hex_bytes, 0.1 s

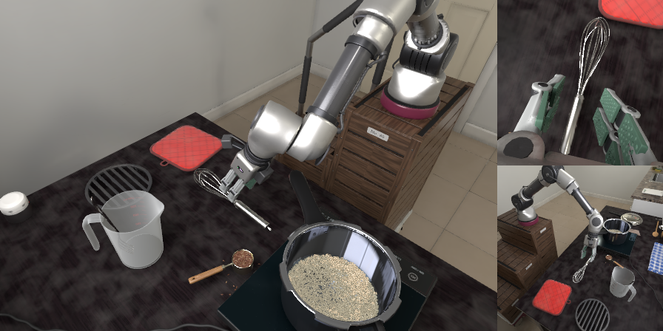R -12 608 611, -29 92 27, 69 1 73, 52. Camera 704, 2 66 75, 100 -2 0

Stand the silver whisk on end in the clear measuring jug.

7B780D89081582E7DC882
